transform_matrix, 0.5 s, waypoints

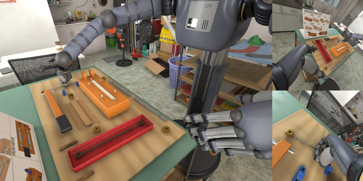R 638 -474 7, 0 0 -100, 0 -100 0, 0, tips 18 37 104, 20 53 106, 6 44 70, -10 40 62, -21 40 56. L 517 298 255, -36 -74 -57, -93 31 18, 96, tips 15 12 123, 21 -106 124, 4 -106 125, -13 -107 122, -28 -104 102. Base. Camera 766 371 441, -51 -67 -54, -78 63 -3
right matrix: 1.000 0.004 0.004 0.638 0.004 -1.000 -0.002 -0.474 0.004 0.002 -1.000 0.007; gripper: 0.000; thumb: 0.018 0.037 0.104; index: 0.020 0.053 0.106; middle: 0.006 0.044 0.070; ring: -0.010 0.040 0.062; little: -0.021 0.040 0.056
left matrix: -0.040 -0.934 -0.356 0.517 -0.595 0.309 -0.742 0.298 0.803 0.182 -0.567 0.255; gripper: 0.096; thumb: 0.015 0.012 0.123; index: 0.021 -0.106 0.124; middle: 0.004 -0.106 0.125; ring: -0.013 -0.107 0.122; little: -0.028 -0.104 0.102
base: 0.000 0.000 0.000

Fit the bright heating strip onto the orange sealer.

right matrix: 1.000 0.004 0.004 0.638 0.004 -1.000 -0.002 -0.474 0.004 0.002 -1.000 0.029; gripper: 0.001; thumb: 0.018 0.040 0.104; index: 0.019 0.049 0.106; middle: 0.006 0.045 0.066; ring: -0.010 0.041 0.058; little: -0.021 0.040 0.054
left matrix: -0.040 -0.934 -0.356 0.517 -0.595 0.309 -0.742 0.298 0.803 0.182 -0.568 0.255
